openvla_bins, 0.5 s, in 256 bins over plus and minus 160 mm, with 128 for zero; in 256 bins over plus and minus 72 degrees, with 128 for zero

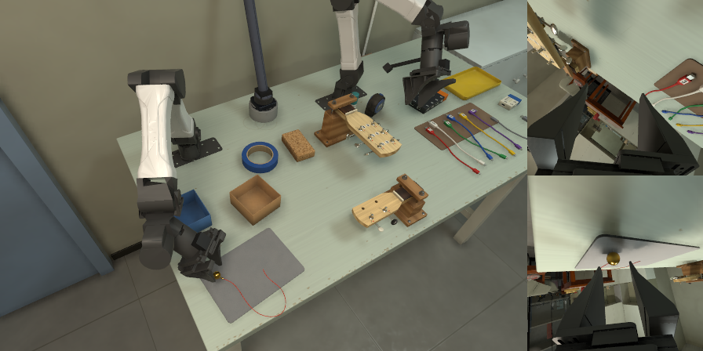R -115 222 814, 69 60 40, 28 -73 63, 40. L 460 -224 1070, -3 100 7, 77 -2 64, 75. Camera 796, 1 -65 -76

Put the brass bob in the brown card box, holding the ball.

130 134 136 128 128 128 136 128 128 128 128 128 128 255
